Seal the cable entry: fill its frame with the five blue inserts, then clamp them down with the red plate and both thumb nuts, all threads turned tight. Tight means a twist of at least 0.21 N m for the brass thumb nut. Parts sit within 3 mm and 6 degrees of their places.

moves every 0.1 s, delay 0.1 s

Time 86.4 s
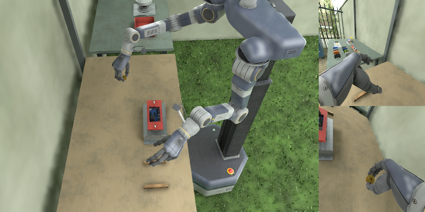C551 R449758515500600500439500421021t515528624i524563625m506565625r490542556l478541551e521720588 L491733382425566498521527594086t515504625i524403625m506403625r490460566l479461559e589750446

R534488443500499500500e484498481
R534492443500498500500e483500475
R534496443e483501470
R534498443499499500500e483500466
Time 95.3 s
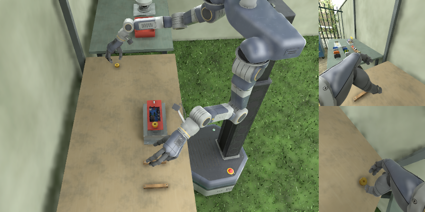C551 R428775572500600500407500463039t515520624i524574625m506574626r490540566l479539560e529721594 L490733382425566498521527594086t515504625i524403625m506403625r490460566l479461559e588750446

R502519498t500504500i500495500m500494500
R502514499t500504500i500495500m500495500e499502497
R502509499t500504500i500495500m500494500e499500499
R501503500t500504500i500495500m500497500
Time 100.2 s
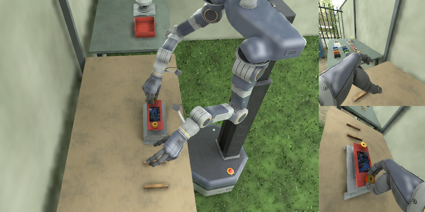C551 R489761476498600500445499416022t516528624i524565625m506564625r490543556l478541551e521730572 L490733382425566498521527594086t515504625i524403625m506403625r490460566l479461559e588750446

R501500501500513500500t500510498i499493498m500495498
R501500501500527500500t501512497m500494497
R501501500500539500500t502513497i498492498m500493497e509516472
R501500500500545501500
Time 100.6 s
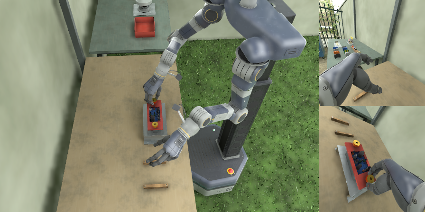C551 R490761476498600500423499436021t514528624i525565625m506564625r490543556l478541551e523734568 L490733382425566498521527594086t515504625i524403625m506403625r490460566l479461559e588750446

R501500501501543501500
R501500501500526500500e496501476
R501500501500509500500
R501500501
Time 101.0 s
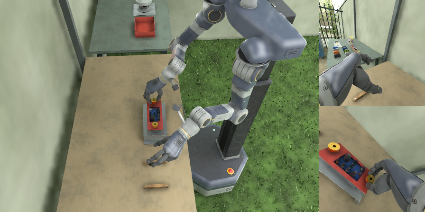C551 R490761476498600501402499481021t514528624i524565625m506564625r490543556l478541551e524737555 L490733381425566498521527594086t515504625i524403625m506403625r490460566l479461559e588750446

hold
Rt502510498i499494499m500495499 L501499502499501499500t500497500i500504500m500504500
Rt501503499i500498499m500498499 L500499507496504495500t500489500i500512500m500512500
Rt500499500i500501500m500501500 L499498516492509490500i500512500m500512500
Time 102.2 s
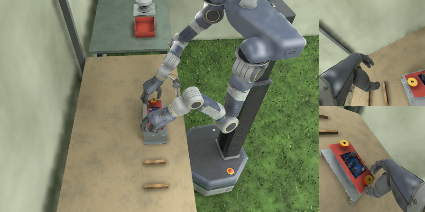C551 R488761476500600500412500452052t514513624i524581625m506581625r490541562l479540556e524736562 L489733415479598499596521518055t515489625i524419625m506419625r490460566l479461559e574748432

Rr500500502l500500502 L498516544496540486500t500501500i500499500m500499500r500500501l500500501
Rr500500502l500500502 L498526542498538489500t500504500r500500501l500500501
L499535532500529494500i500498500
Rr500499501 L500539520501519497500
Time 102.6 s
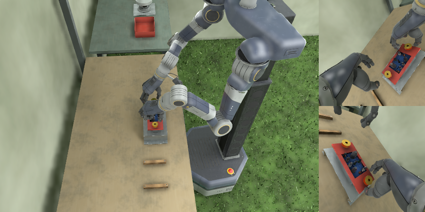C551 R487761476500600501415500448054t515512624i524581625m506581625r490541565l478539559e524736563 L489743433499600499592501460053t515487625i524419625m506419625r490460566l479461560e566745426

Rr500499501 L501533511501509499500
L501524504
L501518500500500501500
L501514499
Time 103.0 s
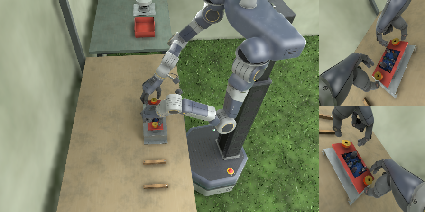C551 R487761476500600501414500448054t515512624i524581625m506581625r490540566l478539559e524736563 L489756437500600500586500449054t515488624i524419625m506419625r490460566l479461560e572748431

L500511500500500500500
L501508501
L501504501
hold
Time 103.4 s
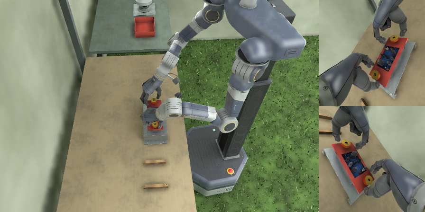C551 R487761476500600501414500448054t515512624i524581625m506581625r490540566l478539559e524736563 L489761437500600500586500449054t515488624i524419625m506419625r490460566l479461560e574749432

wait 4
L501499501
hold
hold
hold
R498500487 L498500504
R494500474e481490480 L494500507501500500500
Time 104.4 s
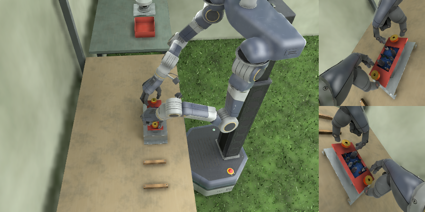C551 R487761476500600501414500448054t515512624i524581625m506581625r490540566l478539559e524736563 L489761437500600500586500449054t515488624i524419625m506419625r490460566l479461560e575749433

R490499477500499500500e481489483 L489500501
R484499486e487491490 L484500495
R480500498t499507500 L482500499
R481500508t497508500 L482500508t499493500
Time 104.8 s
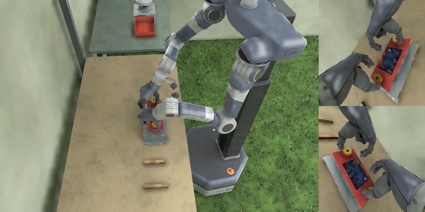C551 R483761467500600501415500447059t518507624i524581625m506581625r490540566l478539559e517732556 L485761438501600501586500449059t516493624i524419625m506419625r490460566l479461560e571748430

R487500518t494507500 L489499517t501492500
R496500523t491503500 L498499522t503491500
R508500522t491498500 L509499521t506492500
R517500515t494494500 L518499516t508496500
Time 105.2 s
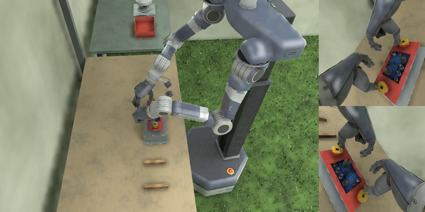C551 R478761471500600500415500448046t517520624i524581625m506581625r490540566l478539559e518732559 L479761442500600500586500449053t509487624i524419625m506419625r490460566l479461560e567747430

R522500504t497492501 L522500504t507502501
R520500494t500493501 L520500492t503505501
R513500485t504495501e494498490 L511500483t499506501
R503501481t506498500e488494487 L502501480t498505500
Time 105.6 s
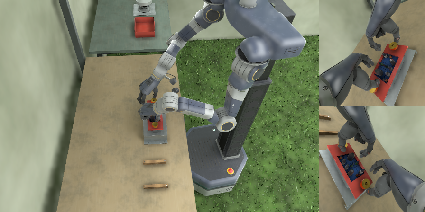C551 R485761474500600500415500448054t508512624i524581625m506581625r490540566l478539559e522735561 L487761445500600500586500449049t518483624i524419625m506419625r490460566l479461560e574748433

R493500482t507502500 L492501482t495505500
R485500487t507506500 L484500487t492503499
R480500497t504510500 L481500497t492498499
R480500508t500512500 L481499507t493493500
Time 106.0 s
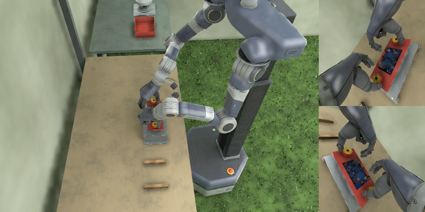C551 R484762467500600501415500447063t517503624i524581625m506581625r490540566l478539559e517732556 L485761438501600501586500450061t518495624i524419625m506419625r490460566l479461560e571748431

R486499517t496510500 L488499516t497491500
R495499523t492506500 L498499522t501492500
R508500522t491500500 L509499520t503494500
R517500516t492495500 L517499515t507496501
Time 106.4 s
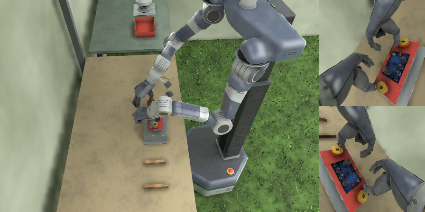C551 R478761471500600500415500448046t520520624i524581625m506581625r490540566l478539559e518732559 L479762442500600501586500449054t507488623i524419625m506419625r490460566l479461560e568747430

R521500505t496491500e507505504 L521499505t509501501
R521500494t500489500e501502497 L521500493t509506501
R515500485t503490501e496499490 L513501483t505509501
R506501479t506494501e491496485 L504501479t501511501
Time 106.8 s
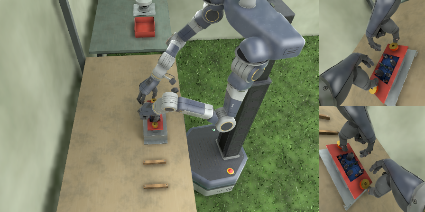C551 R484761475500600500415500448051t508515623i524581625m506581625r490540566l478539559e522735561 L486761445500600500586500449045t517478624i524419625m506419625r490460566l479461560e573749433

R494501481t508499501e488493486 L493501480t497511501
R485500486t508504501 L485501485t494507500
R480500496t505508501 L481500495t493502500
R480500507t501511500 L481500507t492496500
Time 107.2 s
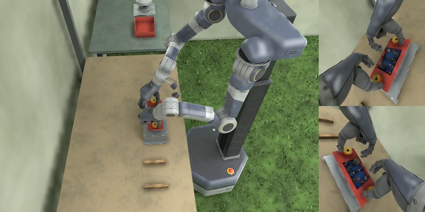C551 R484762467500600501415500447064t517503624i524581625m506581625r490540566l478539559e518732556 L485762438501600501586500449062t521495625i524419625m506419625r490460566l479461560e571748431

R486499517t497511500 L488499516t494491500
R495499524t492508499 L497498522t498488500
R507500523t490502500 L508498522t504487500
R516501517t490495500 L517499517t509490501
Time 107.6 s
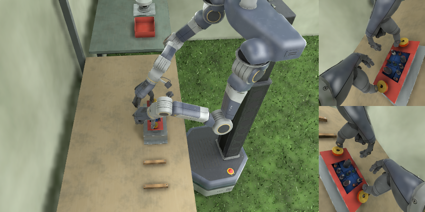C551 R478761471500600500415500448046t522521624i524581625m506581625r490540566l478539559e519733559 L479762442500600500586500449060t505493623i524419625m506419625r490460566l479461560e568747430

R522501506t494490501 L522500506t511497501
R522500495t498487501e502502497 L522500494t511504501
R515500485t502488501e494498490 L514501484t507508501
R505500479t506492501e490495485 L504501478t503511501
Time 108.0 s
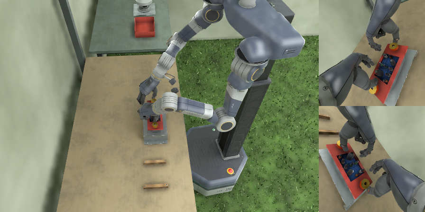C551 R484762475500600500415500448051t508516624i524581625m506581625r490540566l478539559e523735561 L486761446500600500586500449043t516477623i524419625m506419625r490460566l479461560e573749434

R494501480t508498501e488493486 L493502479t499511501
R485501486t508504501 L484501485t495509500
R480500497t505509500 L480500495t494503500
R480500507t501511500 L481500506t493496500
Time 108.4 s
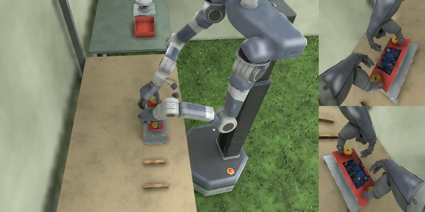C551 R484762467500600501415500447065t516501624i524581625m506581625r490540566l478539559e518733556 L485762438501600501586500449061t524495624i524419625m506419625r490460566l479461560e571748431

R486500517t497512500 L488499517t493491500
R494500524t492508500 L496499523t497488500
R506500523t489502500 L507498523t503487501
R517500517t489495500 L517499517t509489501
